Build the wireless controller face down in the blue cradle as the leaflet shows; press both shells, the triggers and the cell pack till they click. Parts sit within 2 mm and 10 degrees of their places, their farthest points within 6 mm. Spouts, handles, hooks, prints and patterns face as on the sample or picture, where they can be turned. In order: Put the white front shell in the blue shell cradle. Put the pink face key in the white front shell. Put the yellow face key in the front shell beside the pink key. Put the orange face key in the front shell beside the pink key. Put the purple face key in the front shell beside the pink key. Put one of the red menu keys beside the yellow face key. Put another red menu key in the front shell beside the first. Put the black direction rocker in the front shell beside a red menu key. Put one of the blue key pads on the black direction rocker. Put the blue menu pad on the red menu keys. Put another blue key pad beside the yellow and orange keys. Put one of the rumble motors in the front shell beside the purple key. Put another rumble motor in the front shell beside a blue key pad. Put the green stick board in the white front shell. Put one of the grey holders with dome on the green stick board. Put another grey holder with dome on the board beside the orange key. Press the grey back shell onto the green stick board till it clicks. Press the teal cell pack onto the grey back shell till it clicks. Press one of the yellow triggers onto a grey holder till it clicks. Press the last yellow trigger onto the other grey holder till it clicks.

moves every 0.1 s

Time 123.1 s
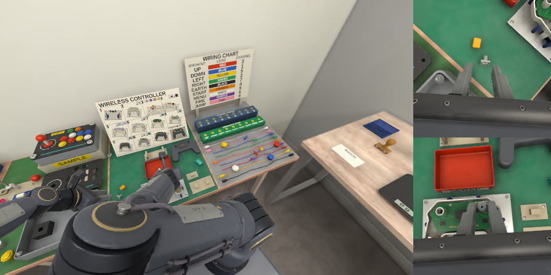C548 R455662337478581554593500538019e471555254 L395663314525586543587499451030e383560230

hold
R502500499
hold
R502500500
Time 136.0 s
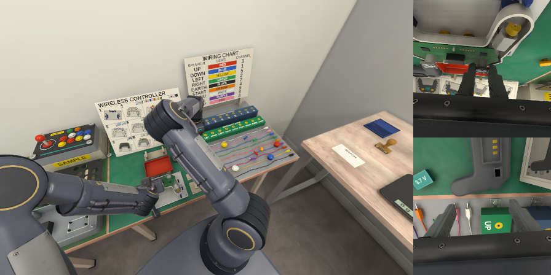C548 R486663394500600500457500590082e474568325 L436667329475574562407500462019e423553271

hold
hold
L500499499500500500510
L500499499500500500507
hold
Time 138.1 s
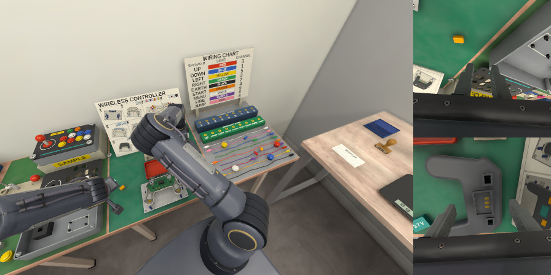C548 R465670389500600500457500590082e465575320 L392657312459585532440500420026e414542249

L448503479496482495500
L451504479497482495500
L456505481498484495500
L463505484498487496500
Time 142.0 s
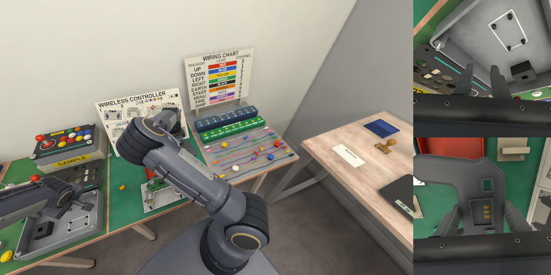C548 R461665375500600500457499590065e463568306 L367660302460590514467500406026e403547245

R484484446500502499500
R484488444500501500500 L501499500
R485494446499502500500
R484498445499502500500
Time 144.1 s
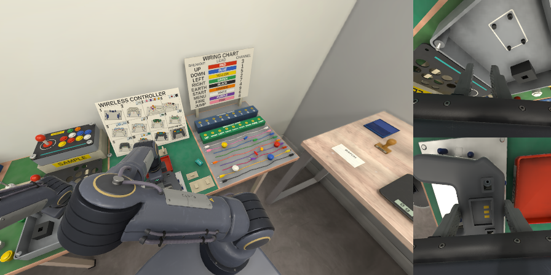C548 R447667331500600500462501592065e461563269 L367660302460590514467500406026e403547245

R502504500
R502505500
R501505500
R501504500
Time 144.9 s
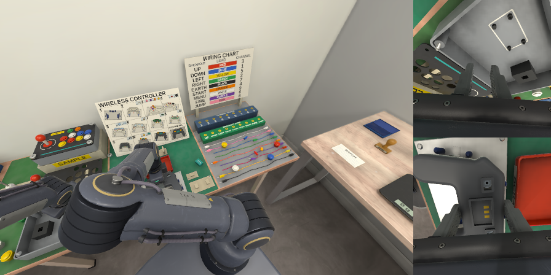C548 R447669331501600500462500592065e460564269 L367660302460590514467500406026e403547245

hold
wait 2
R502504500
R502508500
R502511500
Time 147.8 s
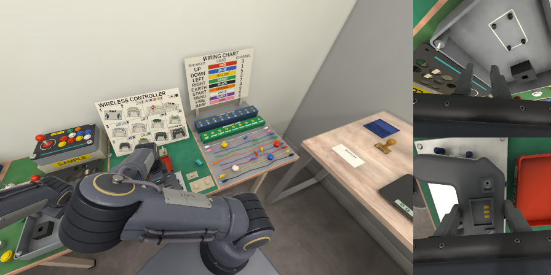C548 R447669331500600500462500592065e460563269 L367660302460590514467500406026e403547245

hold
hold
R501499499
R502494499
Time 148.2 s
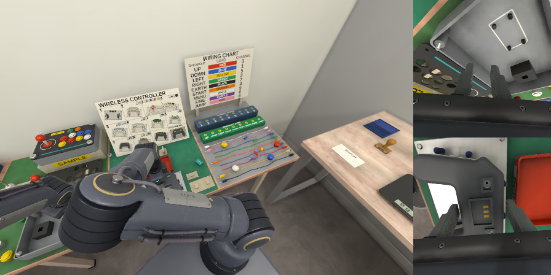C548 R447669331500600500462500592073e460563269 L367660302460590514467500406026e403547245

R502488500
R504482501
R506481504500499500479
R514485510500496500500
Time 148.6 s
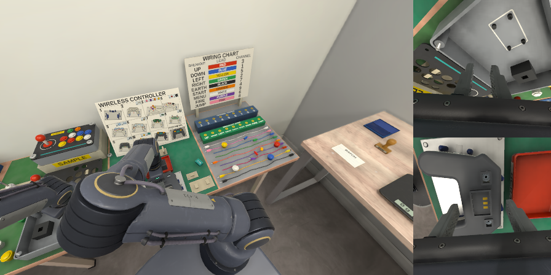C548 R448663332500600500461500592073e463560268 L367660302460590514467500406026e403547245

R524492517500494500500
R535497525500491500500
R541501530500489500500
R546506534500488500500
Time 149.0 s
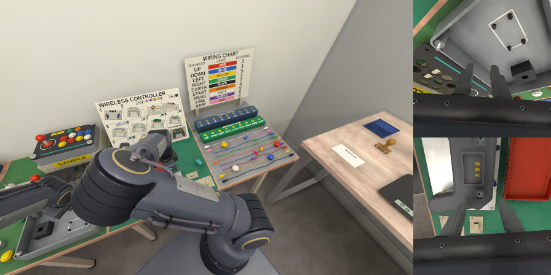C548 R461661341500600500451500587052e466556278 L367660302460590514467500406026e403547245

R546510534500488500500
R545514534500488500500
R544518533501488500500
R540520530501489500500
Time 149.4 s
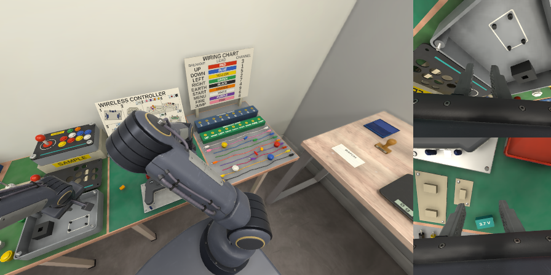C548 R479667355500600500436500577052e471554299 L367660302460590514467500406026e403547245

R534519524500491500500
R524514517500494500500
R515510511500496500500
R506504504501498500500
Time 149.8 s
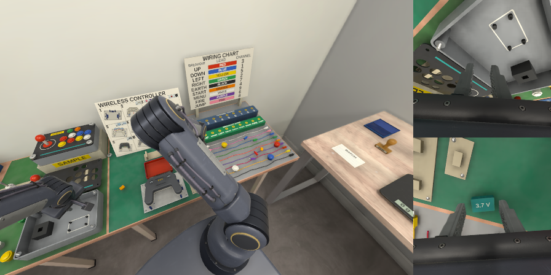C548 R489673363500600500429500571052e475557312 L367660302460590514467500406026e403547245

R503501500
hold
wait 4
R500500499
hold
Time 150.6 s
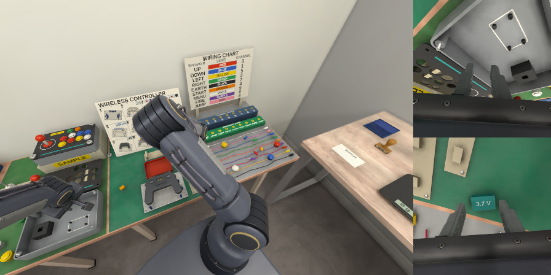C548 R490674363500600500429500570052e475557312 L367660302460590514467500406026e403547245

hold
R500500500
R500504501
R500508501
R501510501
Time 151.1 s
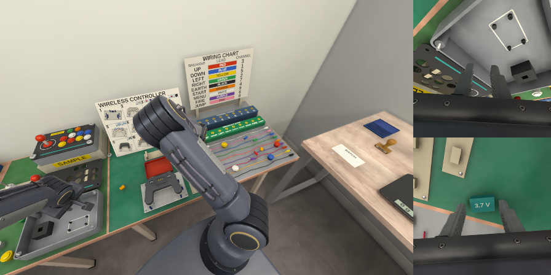C548 R490676364500600500429500570052e475558314 L367660302460590514467500406026e403547245

R501509501
R500507500
R500504499
R501502499
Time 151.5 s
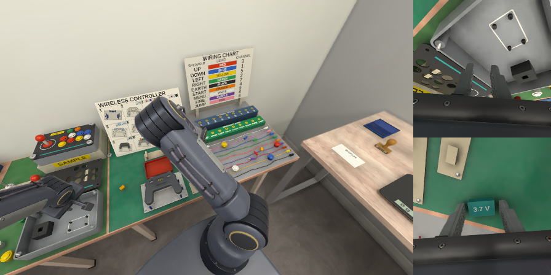C548 R490679364500600500429500570052e474560316 L367660302460590514467500406026e403547245

hold
hold
R500499500500500500476
hold
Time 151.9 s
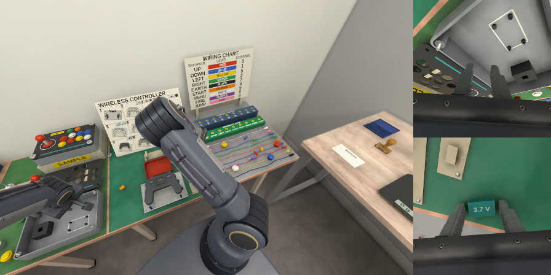C548 R490679364500600500429500570052e474560316 L367660302460590514467500406026e403547245

hold
R501499499
hold
hold
hold
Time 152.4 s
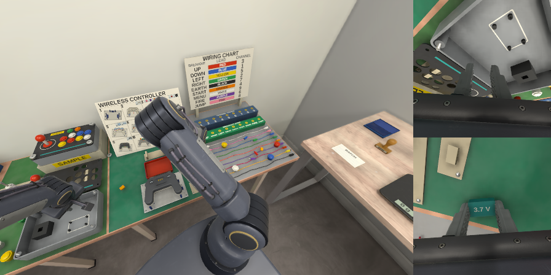C548 R490679364500600500429500570039e474560316 L367660302460590514467500406026e403547245

R500495499 L501499500500498500500
R500489499 L502499500500496499500
R498483497500503500500 L504499500499493497500
R496480495500507500500 L505499501499489496500
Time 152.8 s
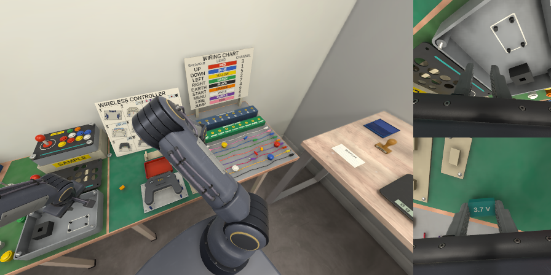C548 R489674363500600500431500572039e474558313 L368660302461592510474500403026e403547245

R492482493500512500500 L506499502499485495500
R489486490500515500500 L507499502499483494500
R487489489499518500500 L508499502499483494500
R486489488500519500500 L508499502500482494500
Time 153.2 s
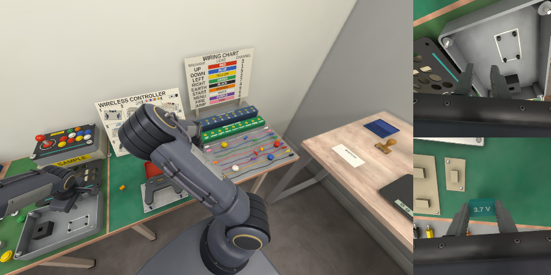C548 R484669360500600500449500586039e471557305 L371660304467595501497500400026e402549248

R486490488500519500500 L508499503500482494500
R485490487500520500500 L507499502501482494500
R486491488500520500500 L507500502501482494500
R486491489500519500500 L507500502501482494500
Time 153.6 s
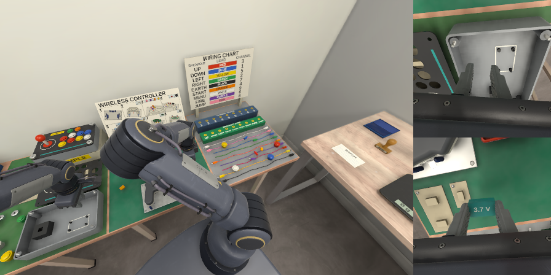C548 R478665355500600500475500597039e467558295 L373660305477597494524500403026e402550251

R487492488500519501500 L507500502502482494500
R486492488500519501500 L507500502502482494500
R486493488500519500500 L508500502503482495500
R486493489500519500500 L508500502503482495500
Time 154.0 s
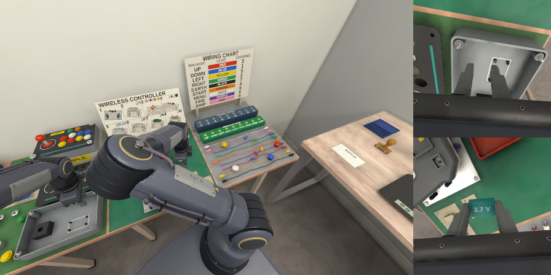C548 R472662350500600500502500600039e463559286 L376660306486599493548500412026e401552252

R486494488500520500500 L507500502503482495500
R487495488499519500500 L507500502503483495500
R487495489500519500500 L508501502504483495500
R486495489500519500500 L507501502505483495500
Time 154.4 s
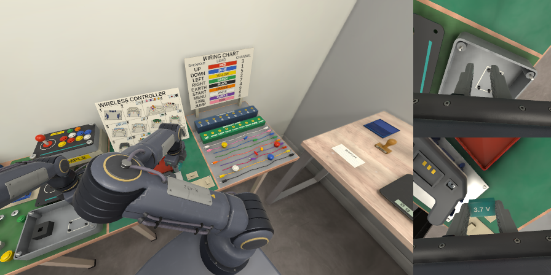C548 R466660346500600500530500596039e460562278 L379660307495600495569500427026e400552251

R486496488500520500500 L507500502504484496500
R486497488500519501500 L506500502503486497500
R487498488500519501500 L505500501503490498500
R487498488500520500500 L503500500502494499500
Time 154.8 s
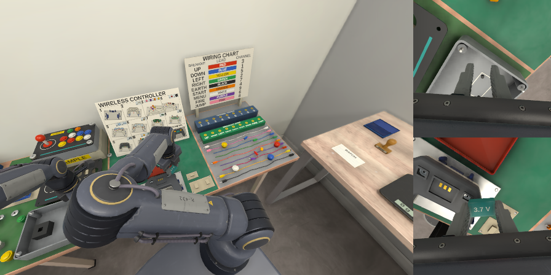C548 R460659341500600500555500584039e458566271 L381661308500600500580500440026e400552250

R486498488500520500500
R486498489500519500500
R487499489500519500500
R487500488500519501500
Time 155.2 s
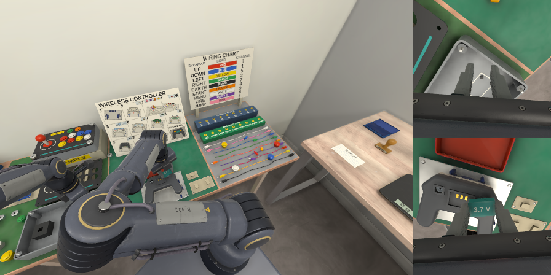C548 R454658336500600501576499565039e457570264 L381661308500600500581500441026e400552250

R487501488500519501500
R487501489499518500500
R488502491499517500500
R491504492500514500500
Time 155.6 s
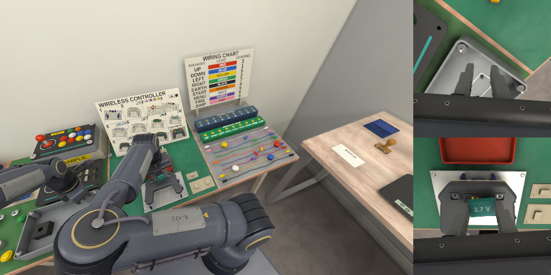C548 R449659332500600500590500544039e456574259 L381661308500600500581500441026e400552250

R495506494500509500500
R497507496500505500500
R500505499500502501500
hold
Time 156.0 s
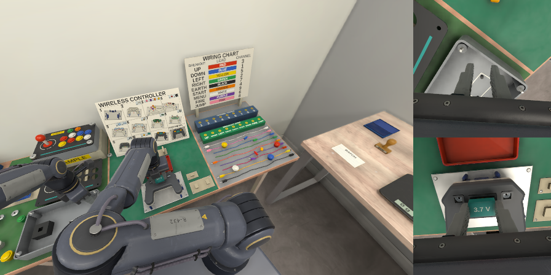C548 R447662331500600500593500538039e455576257 L381661308500600500581500441026e400552250

hold
R501499500
hold
R501500500
R502501500500500499500
R502503500
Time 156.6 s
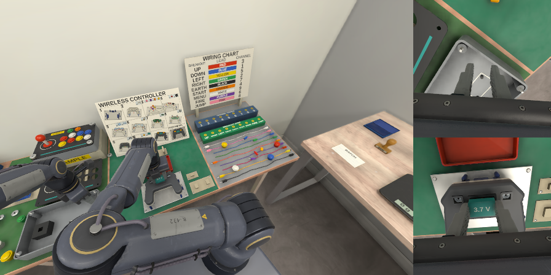C548 R447662331501600500593500538039e455576258 L381661308500600500581500441026e400552250

R502504500
R501504500
R501504499
hold
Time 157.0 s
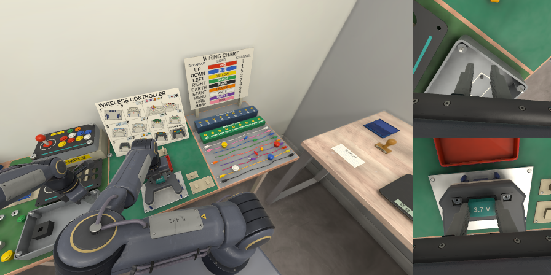C548 R447664331501600500593499538039e454577258 L381661308500600500581500441026e400552251

R501499500
hold
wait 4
R501504500
R501509500
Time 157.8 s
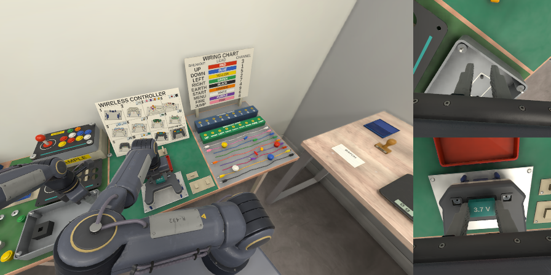C548 R447664331501600500593499538039e454577258 L381661308500600500581500441026e400552251

R501511499
R501513500
R501514500500500500500
R501515500
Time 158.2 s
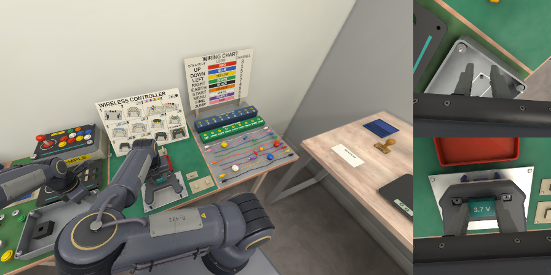C548 R447664332500600500593500538039e453577259 L380661308500600500581500441026e399552252

hold
R501514500
R501509500
R501504500
R501501500
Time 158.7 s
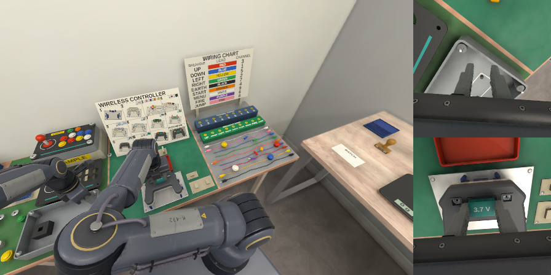C548 R447664331500600500593500538039e454577259 L381661308500600500581500441026e399552251

R501499500
R501498500
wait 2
R501499499500500500500
hold
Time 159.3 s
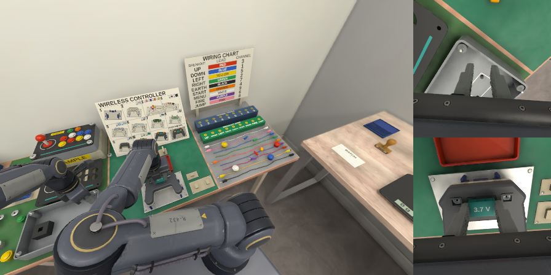C548 R447664331500600500593500538039e454577258 L381661308500600500581500441026e400552250

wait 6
R501499500500500500510
R501499500500500500508
hold
hold
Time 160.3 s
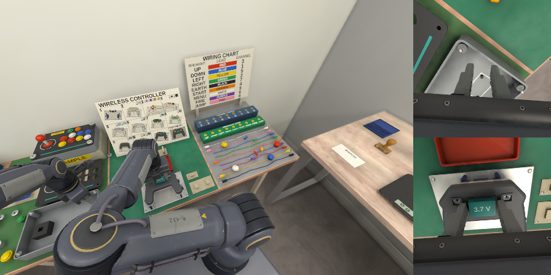C548 R447664331500600500593500538047e454577258 L381661308500600500581500441026e400552250

R501499500 L502499501
R501494500 L504498503
R503489500 L509498507
R508486502500501500500 L516499514
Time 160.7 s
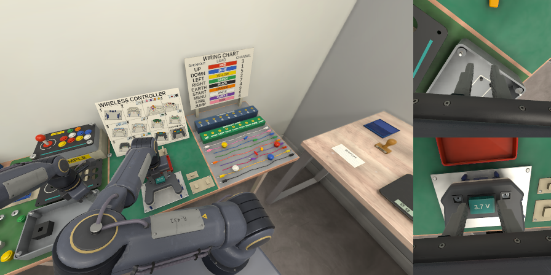C548 R448661331500600500593500538047e455576258 L383660310500600500581500441026e400552251

R516487506500503500480 L522502521
R528492511500504500500 L527509528
R539497516500506500500 L530517531
R548500520500507500500 L529523529
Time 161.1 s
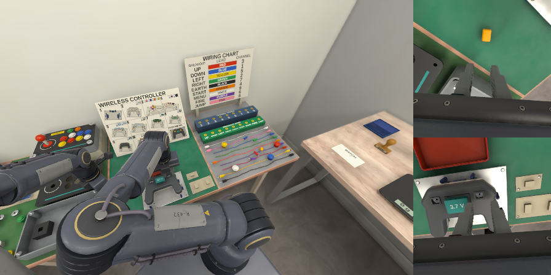C548 R460658336500600500595500531027e456572262 L393665321500600500581500441026e403555261

R552500521500508500500 L524524524
R554501521500508500500 L517520516
R554501521500508500500e500496539 L510513509
R554502521500508499500e502497543 L504505504
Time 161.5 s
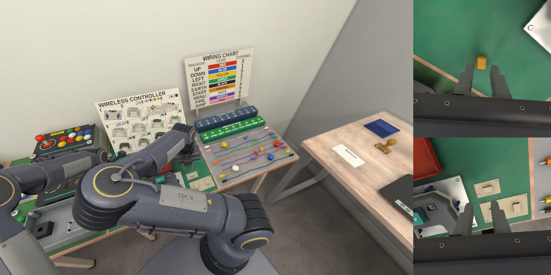C548 R481659345500600500598501521027e456568276 L399673327500600500581500441026e406561269

R554502521500508499500e505497546 L502501501
R554503522500508500500
R554503522501508500500
R553504521501508499500
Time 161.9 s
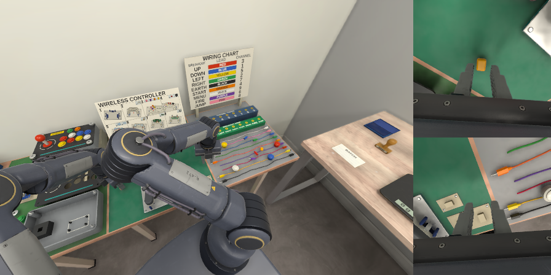C548 R503660354500600500600500509027e460566296 L399673328500600500581500441026e406561270

R554504521500508499500
R554504522500508500500
R554505522500508500500
R554506521501508500500
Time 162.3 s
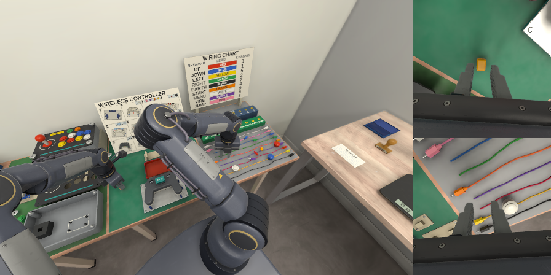C548 R526662363500600499600500497027e470567318 L399673327500600500581500441026e406561270

R554506521501508499500
R552506520500508499500
R553507521500508500500
R552507521501508500500
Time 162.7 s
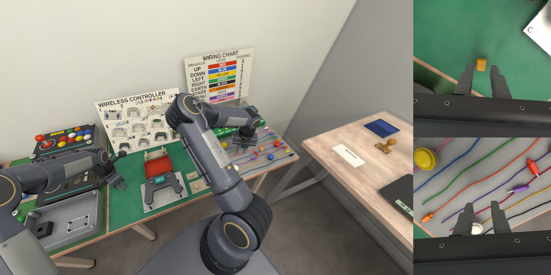C548 R547665372500600499599500486027e485571336 L399673327500600500581500441026e406561269

R553507521501508500500
R552508520500508500500
R551509520500508500500
R546509518501507499500
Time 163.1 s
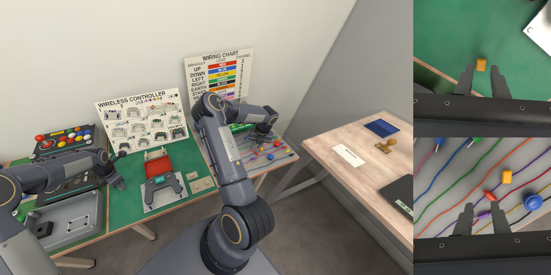C548 R568669381500600499597500475027e502578350 L399673327500600500581500441026e406561269

R540509516501506499500
R528509511501504500500
R516508506501502500500
R507505502
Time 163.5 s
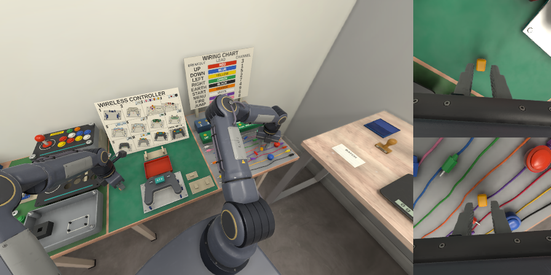C548 R579673385500600500595500470027e513585355 L399673327500600500581500441026e405561269

hold
hold
R500499498500501500500
hold
R500499499
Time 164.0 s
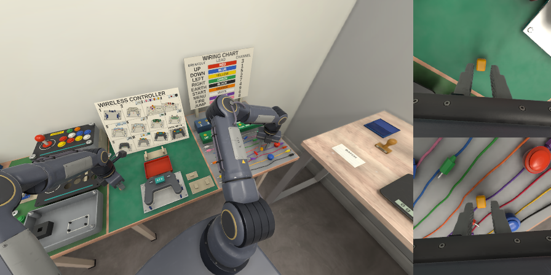C548 R579674385500600500595500469027e513585356 L399673327500600500581500441026e405561269

L499500498
hold
hold
hold
L499504499
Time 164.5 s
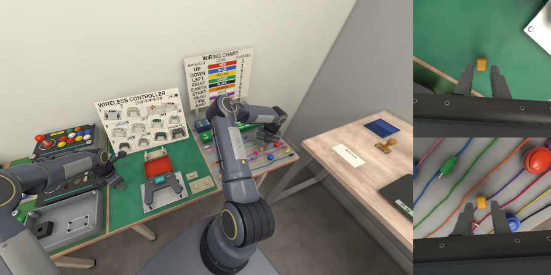C548 R579673386500600500595500469027e513585356 L399673327500600500581500441026e405561269

L499508500
L499510499
L499510499
L500508498
